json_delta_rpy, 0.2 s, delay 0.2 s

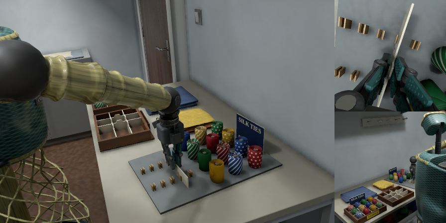R 712 -229 54, 0 -1 -100, 92 39 0, 12. Base. Camera 721 -1089 630, -1 91 -41, 100 -3 -9

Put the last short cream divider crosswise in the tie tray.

{"arm": {"grip": 0.00}}
